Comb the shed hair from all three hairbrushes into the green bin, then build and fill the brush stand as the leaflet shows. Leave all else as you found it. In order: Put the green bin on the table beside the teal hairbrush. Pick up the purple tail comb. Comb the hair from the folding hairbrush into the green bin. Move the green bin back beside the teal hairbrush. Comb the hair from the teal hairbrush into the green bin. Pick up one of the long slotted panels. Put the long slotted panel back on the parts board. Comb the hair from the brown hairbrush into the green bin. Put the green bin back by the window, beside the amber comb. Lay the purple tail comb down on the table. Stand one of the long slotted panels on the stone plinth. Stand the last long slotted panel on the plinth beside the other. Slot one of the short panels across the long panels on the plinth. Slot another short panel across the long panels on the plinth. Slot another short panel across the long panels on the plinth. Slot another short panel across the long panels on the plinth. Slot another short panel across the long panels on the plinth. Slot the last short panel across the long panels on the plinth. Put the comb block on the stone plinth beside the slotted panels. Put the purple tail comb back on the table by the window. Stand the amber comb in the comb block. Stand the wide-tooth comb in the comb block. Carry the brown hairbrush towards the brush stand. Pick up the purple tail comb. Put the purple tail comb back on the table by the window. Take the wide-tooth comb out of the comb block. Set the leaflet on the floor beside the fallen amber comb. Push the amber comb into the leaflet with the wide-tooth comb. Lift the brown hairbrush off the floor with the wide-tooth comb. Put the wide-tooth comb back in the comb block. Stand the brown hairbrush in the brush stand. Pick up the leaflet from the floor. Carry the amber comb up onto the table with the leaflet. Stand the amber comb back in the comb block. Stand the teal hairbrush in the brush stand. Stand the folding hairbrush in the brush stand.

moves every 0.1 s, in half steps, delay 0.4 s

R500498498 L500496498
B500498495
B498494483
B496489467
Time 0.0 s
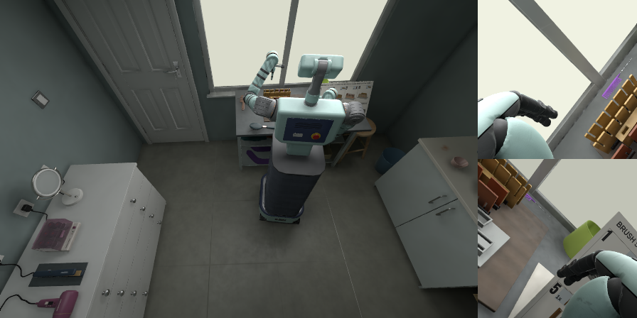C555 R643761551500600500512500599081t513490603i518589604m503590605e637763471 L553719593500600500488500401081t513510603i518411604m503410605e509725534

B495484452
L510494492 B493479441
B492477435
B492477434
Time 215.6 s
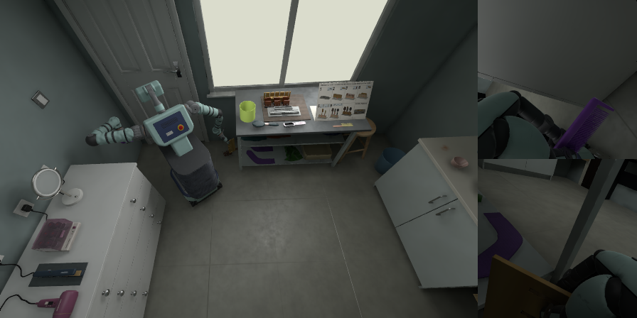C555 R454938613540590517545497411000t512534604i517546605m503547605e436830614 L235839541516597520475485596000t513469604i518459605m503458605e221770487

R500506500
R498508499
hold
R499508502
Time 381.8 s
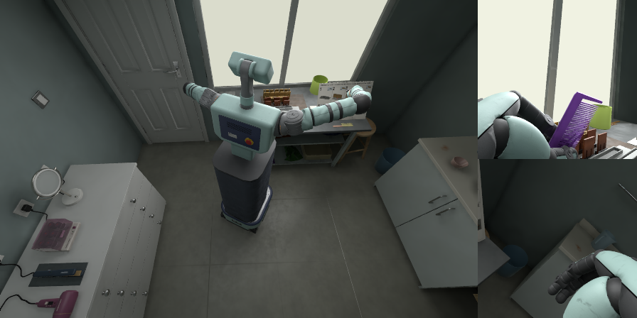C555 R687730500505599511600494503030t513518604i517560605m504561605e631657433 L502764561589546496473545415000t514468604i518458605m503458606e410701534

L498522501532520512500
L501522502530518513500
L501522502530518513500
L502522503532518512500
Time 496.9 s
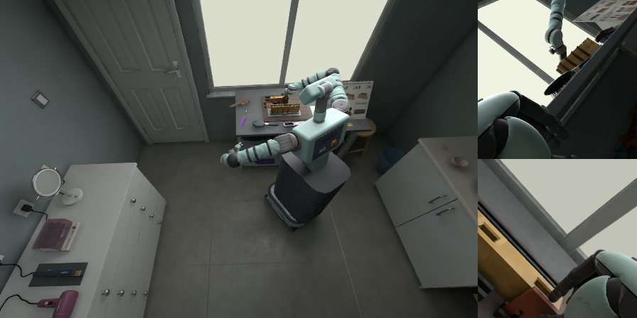C555 R592788615500600508498492600007t512525605i513553606m505536562e656708570 L491821502532571562456569443018t513476605i518445605m503445606e483750421

Rt500503500i500497499
Rt501505498i501494498
Rt501510496i501491497m500500497
Rt501511496
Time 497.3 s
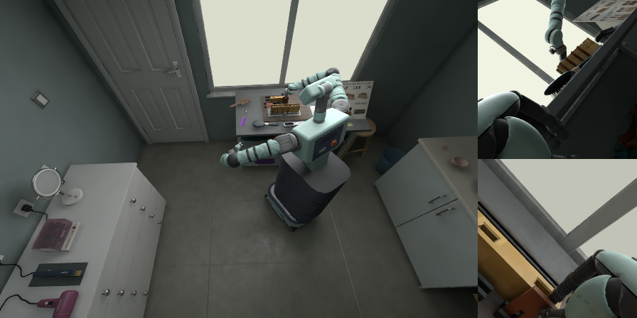C555 R592788615500600508498492600000t513530605i514546606m505536562e656708570 L491821502532571562456569443018t513476605i518445605m503445606e483750421

Rt501510497i501494498
Rm500500497
hold
hold
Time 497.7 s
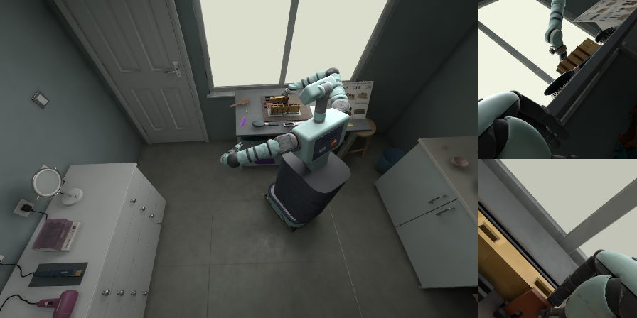C555 R592788615500600508498492600000t513530605i514542605m505536561e656708570 L491821502532571562456569443018t513476605i518445605m503445606e483750421

Rm500500497
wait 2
R502494497m500500498
R502490497
R503476499
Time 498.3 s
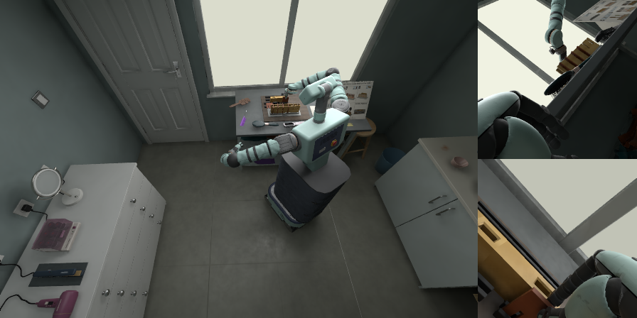C555 R592788615500600508498492600000t513530605i514543605m505537556e656708570 L491821502532571562456569443018t513476605i518445605m503445606e483750421

R503458499m500501499
R501438498
R501420498
R502414497498502499500
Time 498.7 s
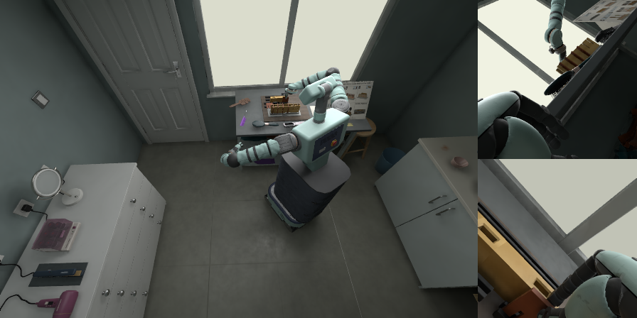C555 R592787614500600508497492600000t513530605i514543605m505537554e656707570 L491821502532571562456569443018t513476605i518445605m503445606e483750421

R505416496498506499500
R506430490500512500500
R506452482500520500500
R506474478500528500500
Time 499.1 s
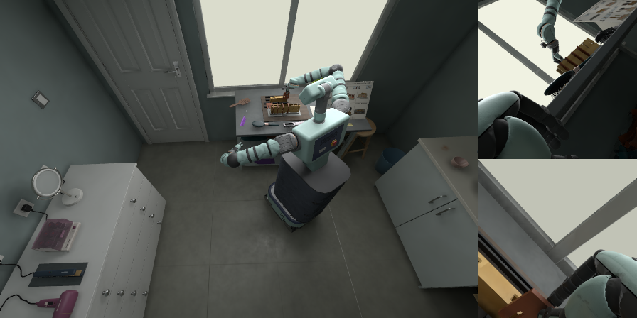C555 R592773614499600508498492600000t513530605i514543605m505537553e659700568 L491821502532571562456569443018t513476605i518445605m503445606e483750421

R508488475500534500500
R510494471500536500500
R510496471499536497500
R510498471499536497500
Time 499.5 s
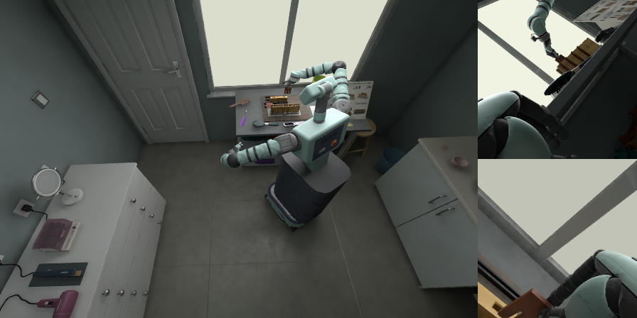C555 R593760612500600508509492599000t512530605i514543605m505538553e660693565 L491821502532571562456569443018t513476605i518445605m503445606e483750421

R510498471500538500500
R510498471500538500500
R510498471498536499500
R510498471498536499500
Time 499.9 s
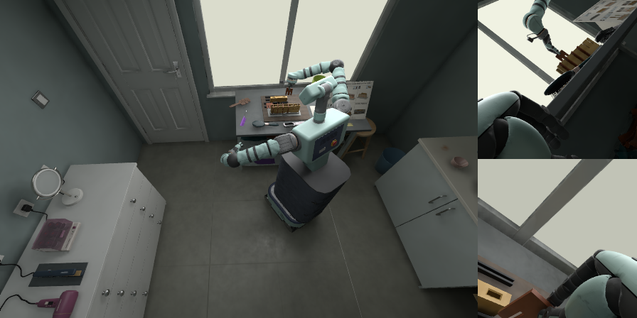C555 R595760606503600507536492593000t512530605i514543605m505538553e655690565 L491821502532571562456569443018t513476605i518445605m503445606e483750421

R510498471500536500500
R510498471500536500500t502510497
R512496472500536500500
R512496472498536499500
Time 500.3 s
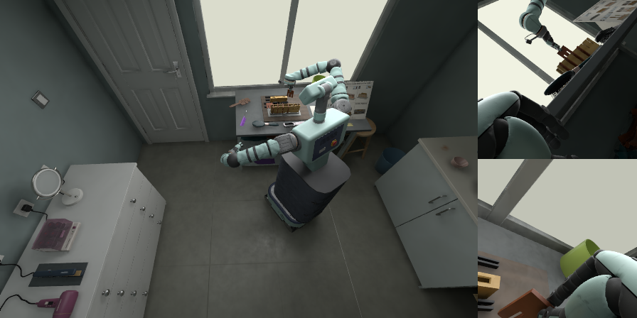C555 R597760599504600506560493579000t512530605i514543605m505538553e649688564 L491821502532571562456569443018t513476605i518445605m503445606e483750421

R512498472498536499500
R509498473500536500500
R510498471500536500500
R512498472498536499500
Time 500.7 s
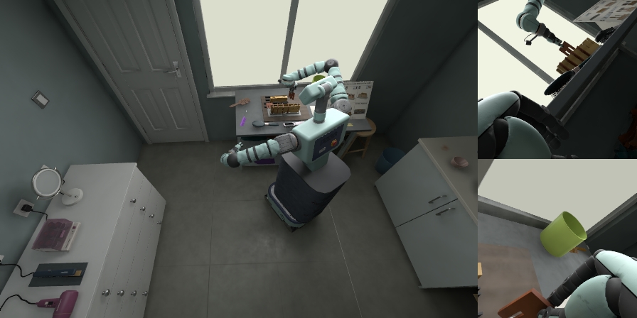C555 R599760593506600505580493560000t513530605i514543605m505538553e645688563 L491821502532571562456569443018t513476605i518445605m503445606e483750421

R512498472498536499500
R511500474500536500500
R511500474500534500500
R509502477498528499500
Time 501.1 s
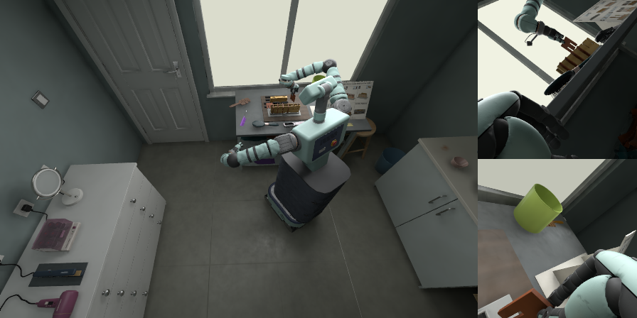C555 R601760587507600503593492536000t513530605i514543605m505538553e642688563 L491821502532571562456569443018t513476605i518445605m503445606e483750421

R507506483498520499500
R505506491500512500500
R505504496500506500500
hold
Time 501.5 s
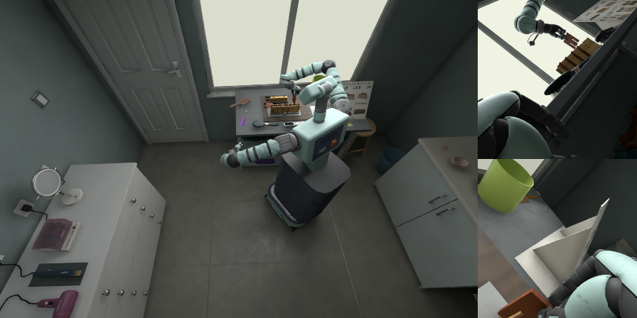C555 R602760581508600501599492510000t513530605i514543605m505538553e642689564 L491821502532571562456569443018t513476605i518445605m503445606e483750421

hold
hold
R503498499499502502500
R504500498501504503500
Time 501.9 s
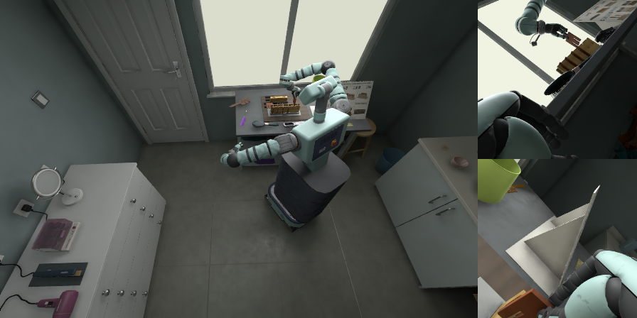C555 R603762580508600500600492502000t513530605i514543605m505538553e641691564 L491821502532571562456569443018t513476605i518445605m503445606e483750421

R505502499501506503500
R507504500500506504500
R504504500500506504500
R504506500501506503500
R504512500
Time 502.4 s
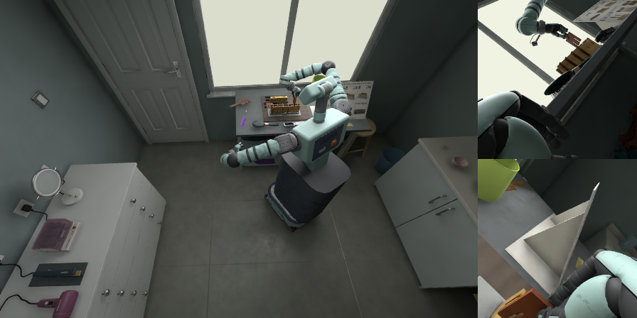C555 R603762580507600500600493500000t513530605i514543605m505538553e642692565 L491821502532571562456569443018t513476605i518445605m503445606e483750421

R504516498
R503520499
R503522499
R503520499
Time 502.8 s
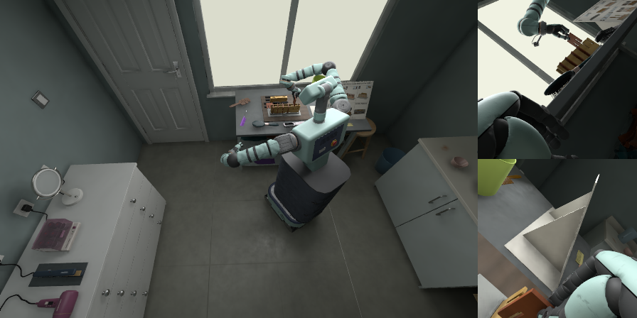C555 R604764580505600499600495496000t513530605i514543605m505538553e643693566 L491821502532571562456569443018t513476605i518445605m503445606e483750421

R503514499
R504506498
hold
hold
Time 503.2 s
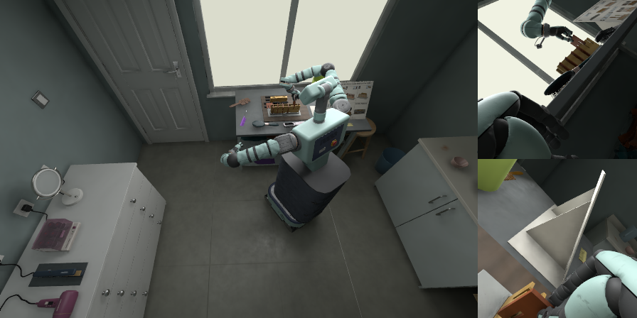C555 R604769580505600499600495496000t513530605i514543605m505538553e643696567 L491821502532571562456569443018t513476605i518445605m503445606e483750421

hold
R502500501499500502500
hold
R503504499
R502506497
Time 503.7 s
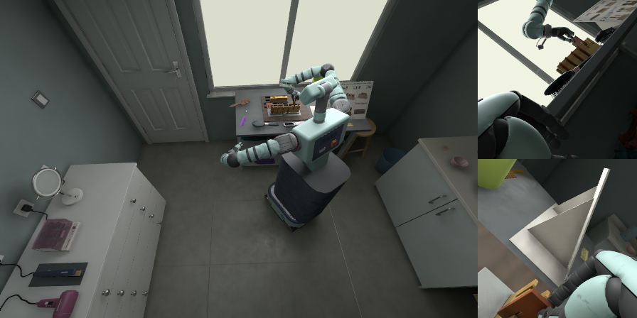C555 R604771580505600499600495496000t513530605i514543605m505538553e643698567 L491821502532571562456569443018t513476605i518445605m503445606e483749421

R502510497
R503512499
R503518499
R503522499
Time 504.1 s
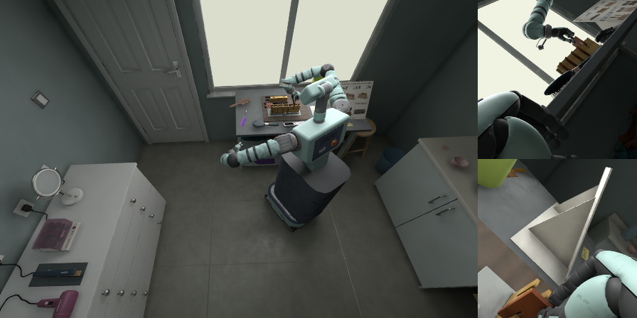C555 R604771580504600499600496496000t513530605i514543605m505538553e643699567 L491821502532571562456569443018t513476605i518445605m503445606e483750421

R503526499
R503528499
R503522499
R503514499
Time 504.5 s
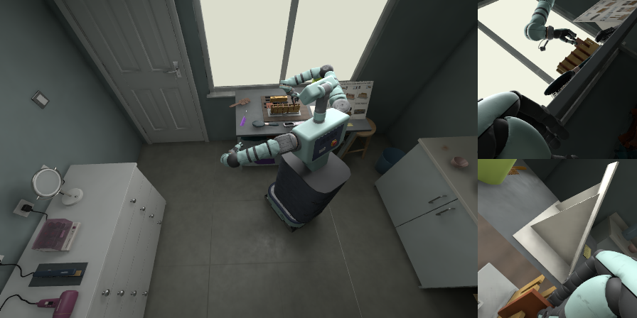C555 R604775580504600499600495496000t513530605i514543605m505538553e643701568 L491821502532571562456569443018t513476605i518445605m503445606e483749421

hold
hold
Rt502508498i501496499
Rt500503499i500499500
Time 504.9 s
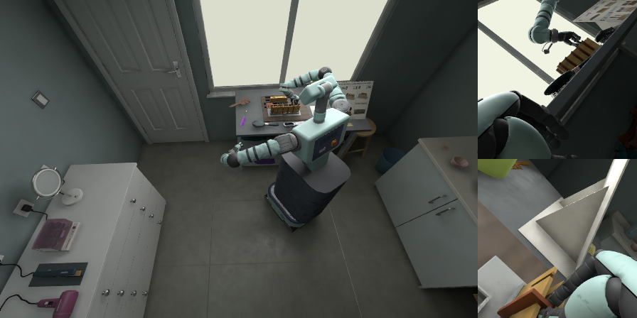C555 R604781580505600499600495496000t513530605i514543605m505538553e642705569 L491821502532571562456569443018t513476605i518445605m503445606e483750421

Rt500499500i500501500
Rt500498500i500501500
Rt500498500i500502500
Rt500498500i499503501
Rt500495499i498509500m500500501
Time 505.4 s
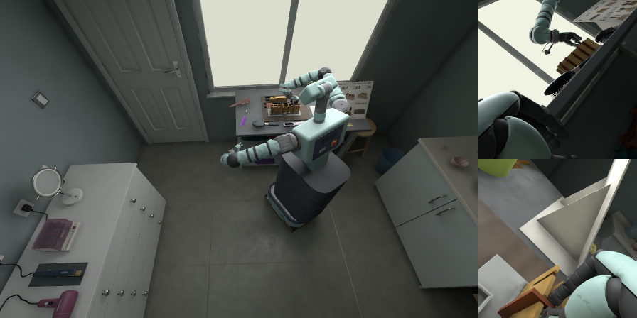C555 R603782580504600499600496496000t513530605i514544606m505538553e641705569 L491821502532571562456569443018t513476605i518445605m503445606e483750421

Rt500491500i498517499m500499505
Rt500493499i499513499m500499504
Rt500498500i499507500m500499506
Ri500501500
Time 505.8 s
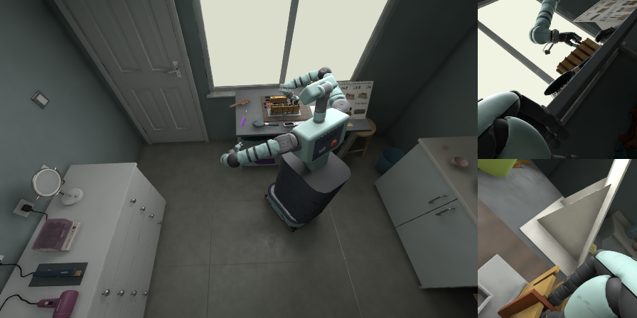C555 R604782580504600499600496496002t512527605i514544606m505538553e642705569 L491821502532571562456569443018t513476605i518445605m503445606e483750421

Rt500502500m500500504
hold
R503492499
R503482499500502500500m500501501
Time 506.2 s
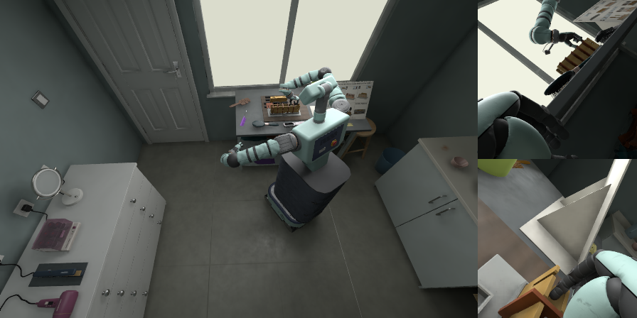C555 R603782580504600499600496496014t512520604i512558605m506536559e642705569 L491821502532571562456569443018t513476605i518445605m503445606e483749421

R502466497500504500500
R502452492500508500500
R503442483500516500500
R501434475502526501500e510476494
R500434465503538499500
